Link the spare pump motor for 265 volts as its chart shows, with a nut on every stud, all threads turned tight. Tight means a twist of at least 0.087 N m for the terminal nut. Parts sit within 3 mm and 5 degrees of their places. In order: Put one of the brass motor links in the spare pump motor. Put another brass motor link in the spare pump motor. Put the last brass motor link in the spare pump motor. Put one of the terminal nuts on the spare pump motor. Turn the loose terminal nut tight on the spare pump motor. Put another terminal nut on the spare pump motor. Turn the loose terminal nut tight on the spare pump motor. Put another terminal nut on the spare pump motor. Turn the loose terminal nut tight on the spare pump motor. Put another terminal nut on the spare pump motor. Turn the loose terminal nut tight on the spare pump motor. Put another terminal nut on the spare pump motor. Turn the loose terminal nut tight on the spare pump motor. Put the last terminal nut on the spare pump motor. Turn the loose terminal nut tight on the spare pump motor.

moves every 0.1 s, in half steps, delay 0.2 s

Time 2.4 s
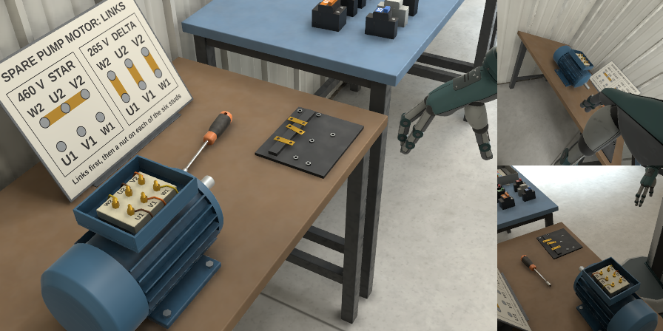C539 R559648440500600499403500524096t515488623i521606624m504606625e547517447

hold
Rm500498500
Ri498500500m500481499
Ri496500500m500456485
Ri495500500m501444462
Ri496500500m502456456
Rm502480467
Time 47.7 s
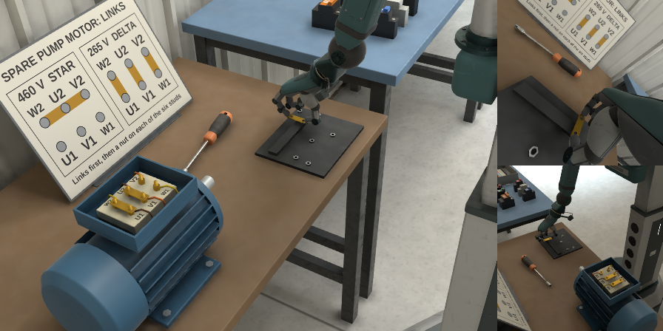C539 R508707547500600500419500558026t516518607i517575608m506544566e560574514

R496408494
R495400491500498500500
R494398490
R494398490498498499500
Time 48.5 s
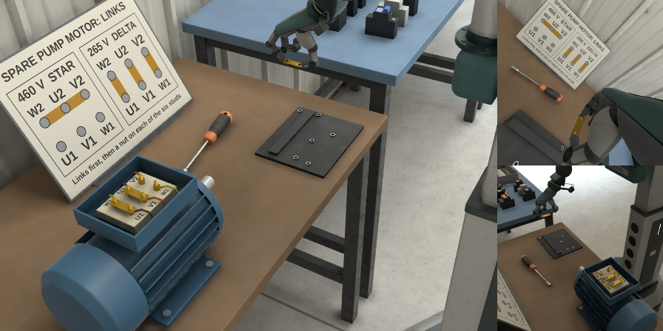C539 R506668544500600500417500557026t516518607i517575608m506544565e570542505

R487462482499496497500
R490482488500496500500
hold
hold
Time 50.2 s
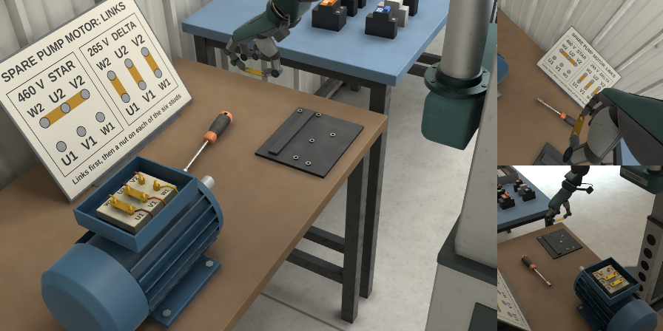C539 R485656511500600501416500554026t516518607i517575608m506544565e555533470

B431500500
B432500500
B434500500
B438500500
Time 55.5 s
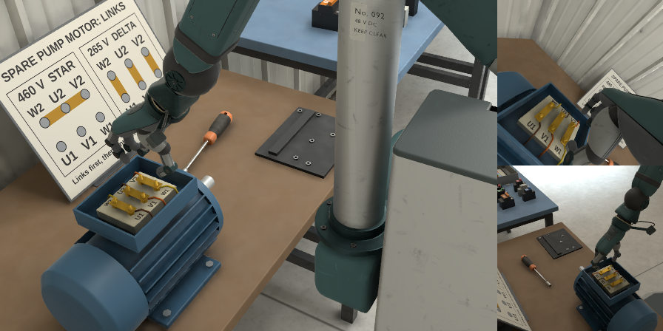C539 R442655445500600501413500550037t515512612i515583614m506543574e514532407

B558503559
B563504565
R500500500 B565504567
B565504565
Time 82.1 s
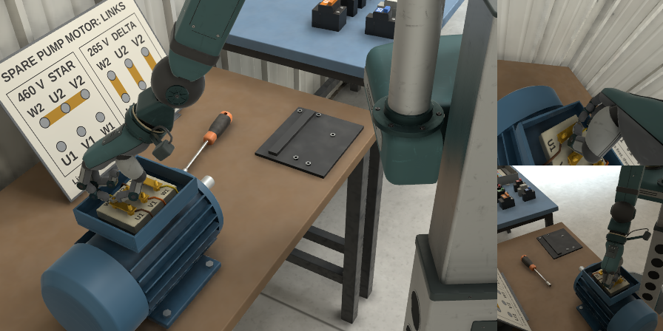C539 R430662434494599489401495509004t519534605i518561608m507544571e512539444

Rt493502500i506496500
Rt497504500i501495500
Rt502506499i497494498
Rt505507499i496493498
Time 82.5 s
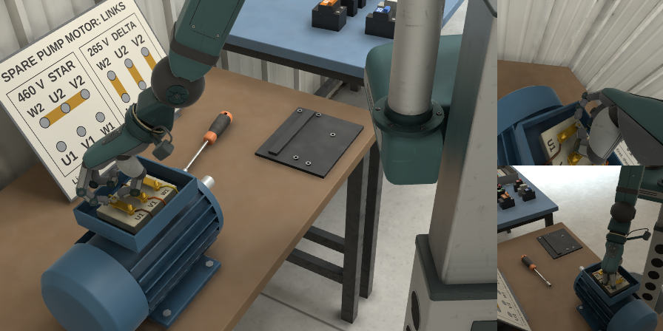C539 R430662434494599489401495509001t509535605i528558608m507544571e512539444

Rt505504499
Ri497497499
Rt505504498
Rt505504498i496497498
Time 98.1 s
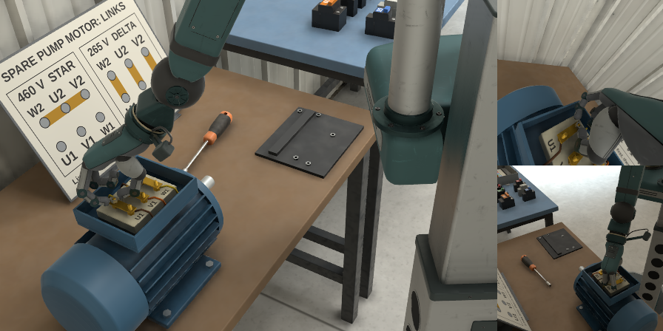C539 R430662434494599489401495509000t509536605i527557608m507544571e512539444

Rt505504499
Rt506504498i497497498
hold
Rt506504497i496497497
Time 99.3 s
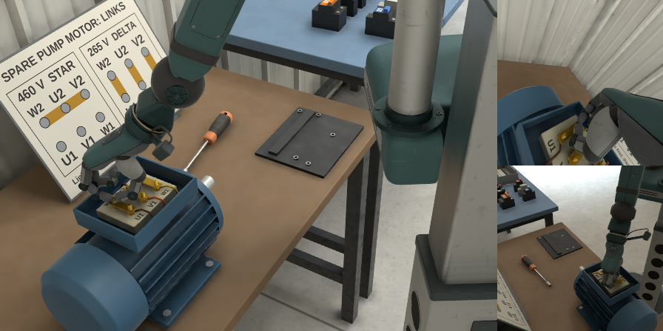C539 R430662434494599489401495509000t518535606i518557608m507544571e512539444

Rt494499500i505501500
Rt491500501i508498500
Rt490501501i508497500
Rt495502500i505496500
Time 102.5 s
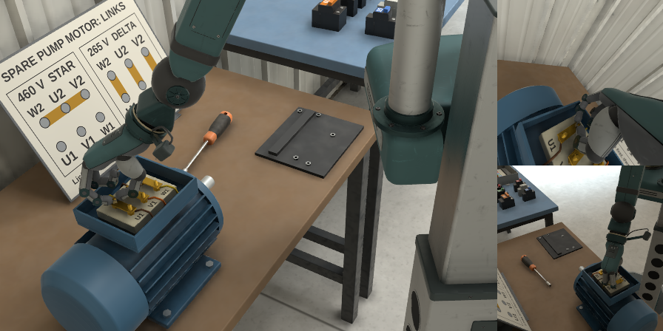C539 R431662434494599489401495509000t512537607i525554608m507544571e512539444

Rt505505497
Rt505505497i498496498
hold
Rt502499499i499501499
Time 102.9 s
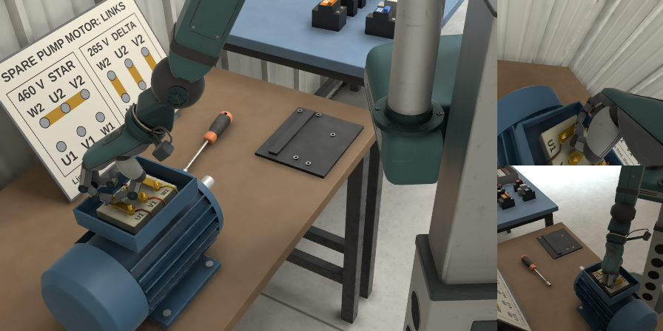C539 R430662434494599489401495509000t517536606i520556608m507544571e512539444

Rt502498499i499505500
Rt501498499
Rt498498500i502504500
Rt493499500i506501500
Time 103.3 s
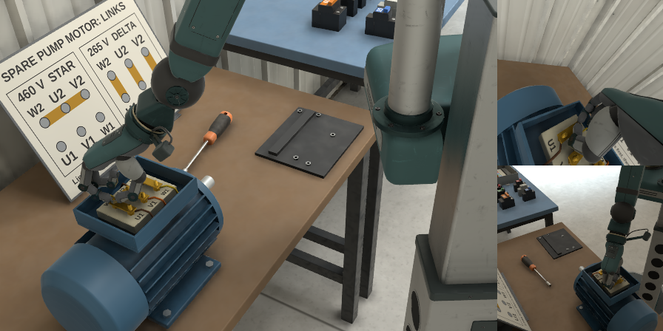C539 R430663434494599489401495509002t519535605i519558608m507544571e512539444

Rt490501500i508498499
Rt491502500i508497500
Rt495503500i503495499
Rt501505499i499494499
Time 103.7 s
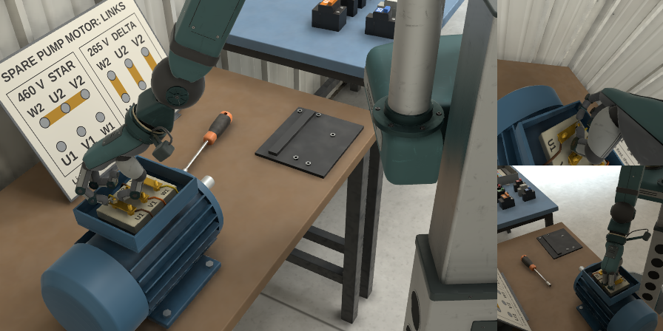C539 R430663434494599489401495509003t512534605i525560608m507544571e512539444

Rt504507499i496493498
Rt505505499i496494499
hold
Rt505504498i497497498
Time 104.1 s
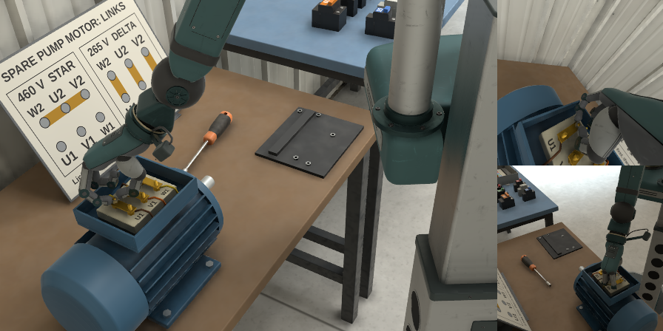C539 R431662434494599489401495509000t510537605i526554607m507544571e512539444

Rt505504498
Rt506504498i497497498
Rt506504498i497497498
Ri497497498
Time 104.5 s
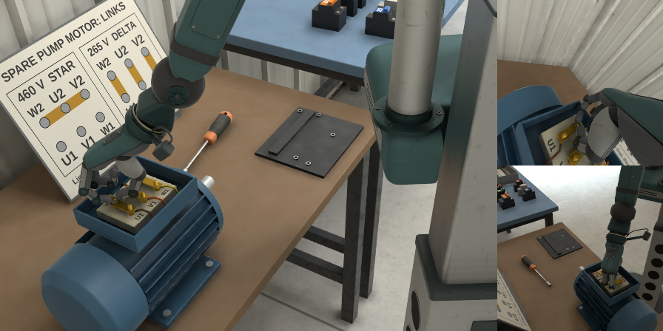C539 R430662434494599489401495509000t512537606i524555608m507544571e512539444

Rt505505497i497497498
hold
Rt503500499i498500499
Rt502499499i499503499
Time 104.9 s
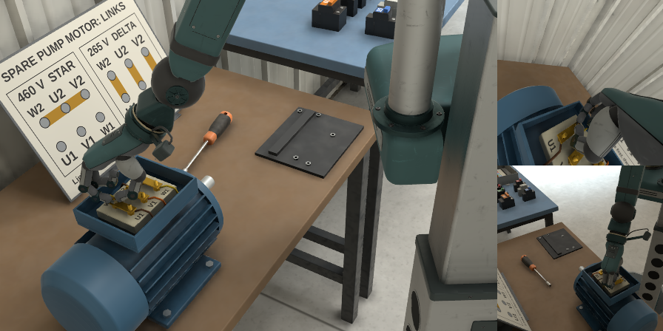C539 R430662434494599489401495509000t517536606i520556608m507544571e512539444

Rt502497499i499505500
Rt500498499i501505500
Rt495498500i504502500
Rt491500500i508499500
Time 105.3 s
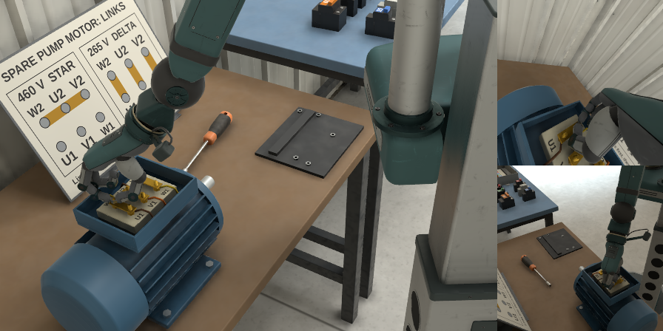C539 R430663434494599489401495509003t519534605i518560608m507544571e512539444

Rt490502501i509496500
Ri506496500
Rt499504500i501495499
Rt503506499i496494499
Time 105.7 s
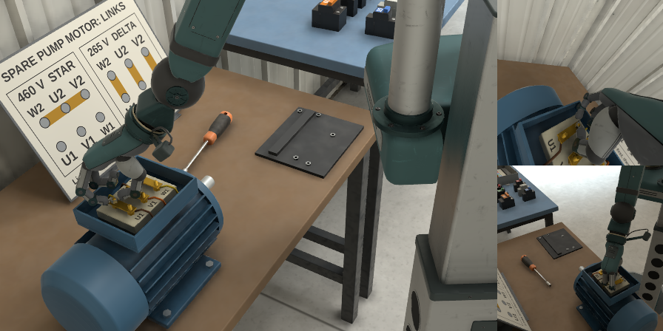C539 R430663434494599489401495509002t510534605i527559608m507544571e512539444

Rt505507498i495493498
Rt505505499i497495499
hold
Rt505504498i497497498
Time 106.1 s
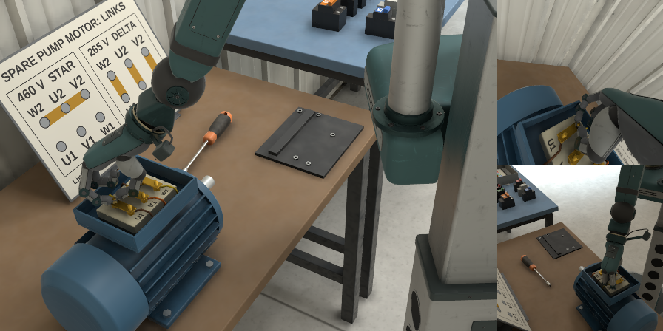C539 R431662434494599489401495509000t510537606i525554608m507544571e512539444

Rt506504497
Rt506504497i496497497
Rt506504497i497497497
Ri497497497
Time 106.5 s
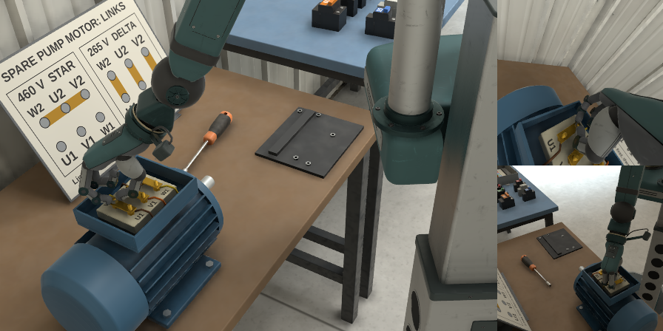C539 R430662434494599489401495509000t513536607i523555608m507544571e512539444

Rt505505498i498496498
Ri499496498
Rt502499500i499502500
R500502500t502498499i499505500
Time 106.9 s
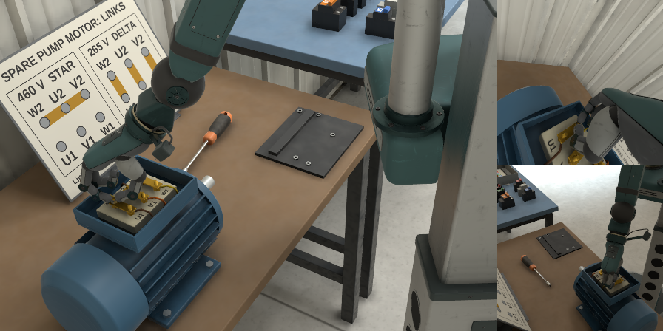C539 R430662434494599489401495509000t517536606i519556608m507544571e512539444

Rt501497499i500505500
Rt497498499i503503500
Rt493500500i507500500
Rt490501500i509497500
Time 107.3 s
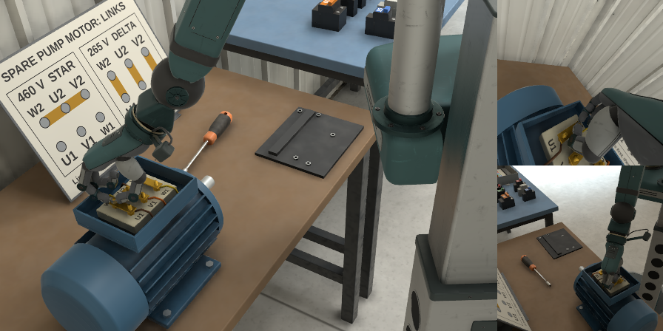C539 R430663434494599489401495509004t519534605i518561608m507544571e512539444

Rt492502500i507496499
Rt496503500i502495499
Rt501505500i498494499
Rt505507499i496493499
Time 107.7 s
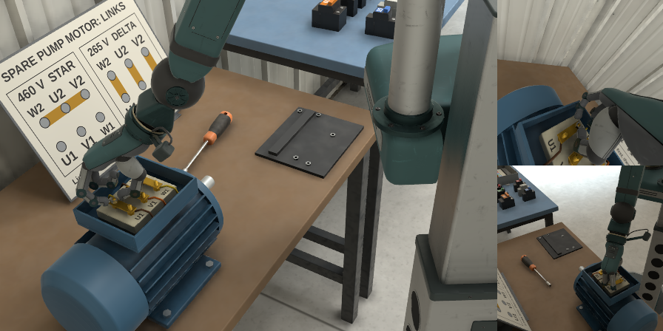C539 R430663434494599489401495509001t509535605i528558608m507544571e512539444

Rt505505499
Ri497497499
Rt505504498
Ri497497498
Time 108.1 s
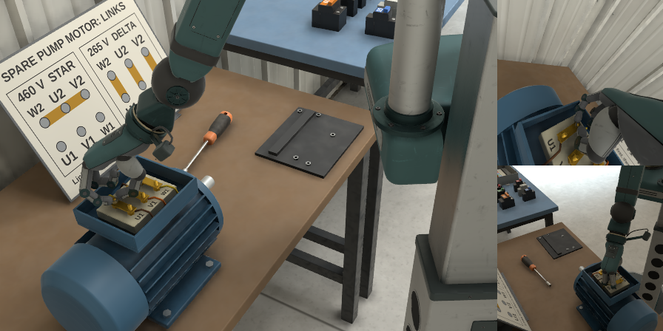C539 R431662435494599489401495509000t510537606i525554608m507544571e512539444

Rt506504497i497497497
Rt506504497i497497497
Rt506504497i497497497
Rt505505498i497497498
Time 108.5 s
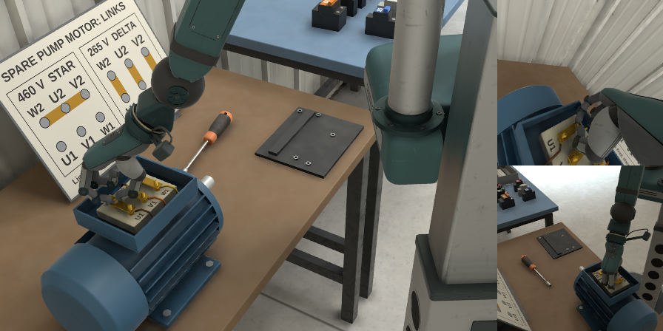C539 R430662434494599489401495509000t513536606i523555608m507544571e512539444

Rt504505498
Rt502499500i498501500
Rt502498499i499504500
Rt502497499i500505500
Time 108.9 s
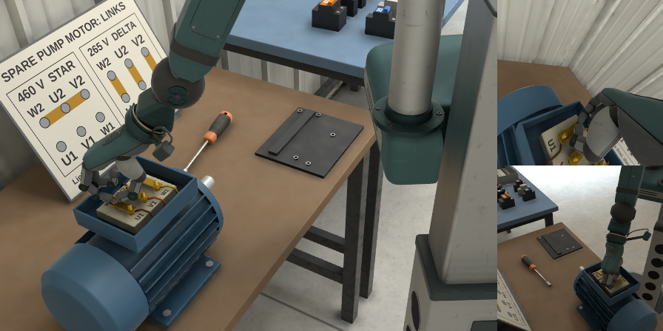C539 R430662434494599489401495509000t517536606i518556608m507544571e512539444

Rt499498500i502504500
Rt494499500i505501500
Rt491501500i508498500
Rt490502500i508497500
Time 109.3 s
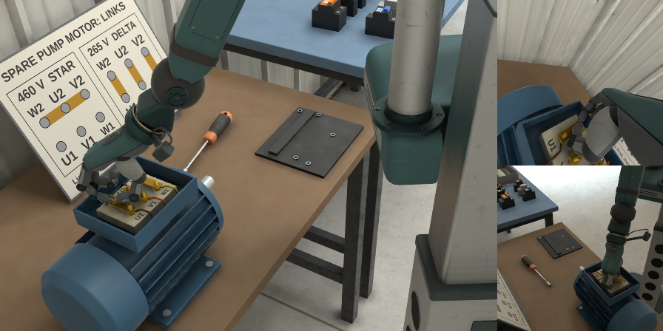C539 R430663434494599489401495509004t518533605i519561608m507544571e512539444

Rt495503500i505496499
Rt500505500i500495499
Rt504506499i496493498
Rt505506498i496493498
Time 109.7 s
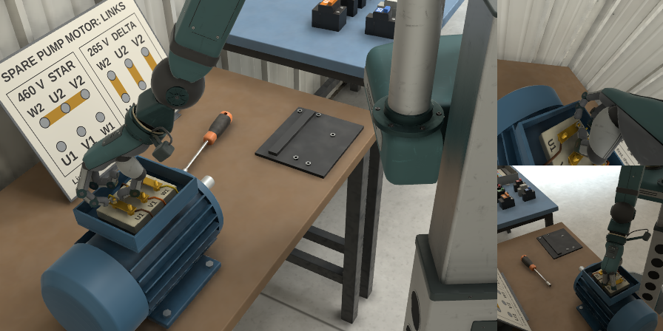C539 R430663434494599489401495509000t509536605i528558608m507544571e512539444

Rt505504499i497496499
hold
Rt506504498i497497498
Ri497497498
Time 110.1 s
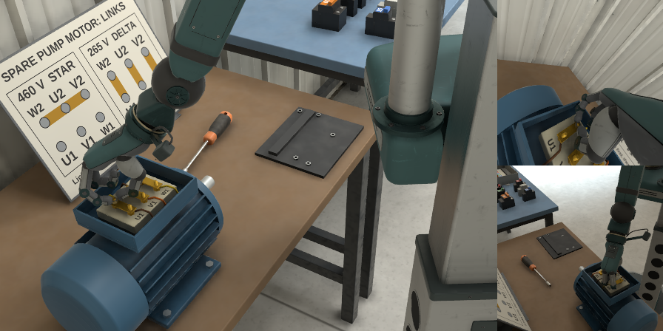C539 R430662434494599489401495509000t511537606i525554608m507544571e512539444

Rt506504497i496497497
Rt506504497
Ri497497498
Rt504505498
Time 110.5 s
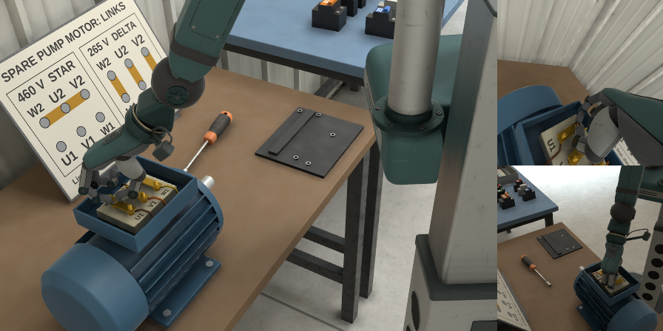C539 R430662434494599489401495509000t515536606i522556608m507544571e512539444

Rt503505498
Rt502499499i499502499
Rt502498499i499505500
Rt501497499i500505500
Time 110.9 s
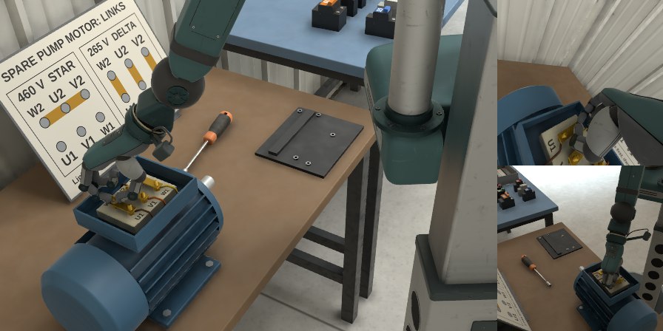C539 R430662434494599489401495509000t517536606i519556608m507544571e512539444

Rt496498500i503503500
Rt492500500i507500500
Rt490502500i509497500
Ri507496500
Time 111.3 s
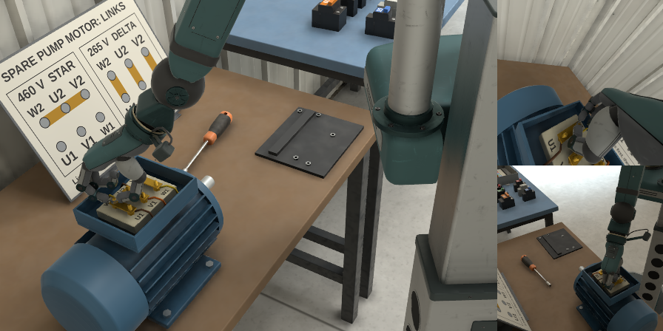C539 R430663434494599489401495509004t517533605i520561608m507544571e512539444

Rt498504500i502495499
Rt502506499i497494498
Rt504507499i495493498
Rt505505499
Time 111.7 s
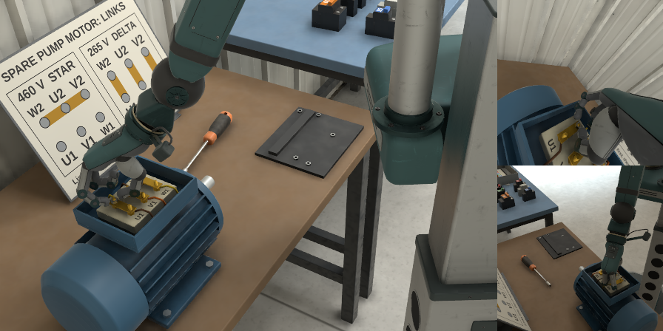C539 R430663434494599489401495509000t509536605i528556607m507544571e512539444

Ri498496499
R500502500t506504498i498497498
Ri497497498
Rt506504498i496497498
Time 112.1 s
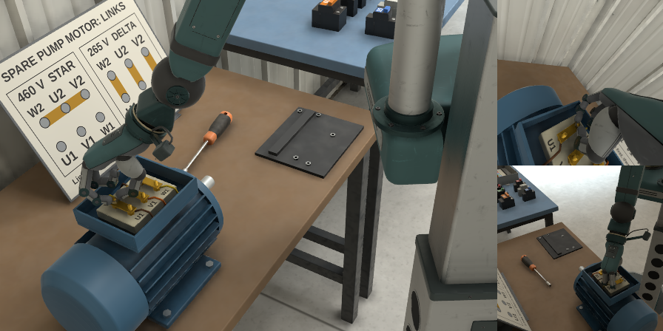C539 R431662434494599489401495509000t511537606i525554608m507544571e512539444

Rt505504497
Rt506504497i497497498
hold
hold
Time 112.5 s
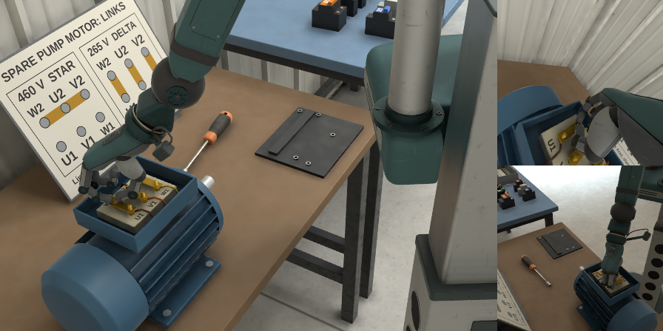C539 R430662434494599489401495509000t515536606i521556609m507544571e512539444

Rt502499499i499501499
Rt502498499i499504499
Ri499505500
Rt498498500i502504500
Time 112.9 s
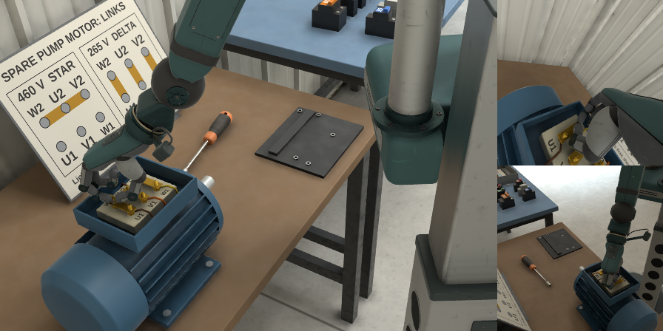C539 R430663434494599489401495509000t518536605i519557608m507544571e512539444

Rt493499500i505501500
Rt490501500i509498500
Rt491502500i508497500
Rt495503500i504495500
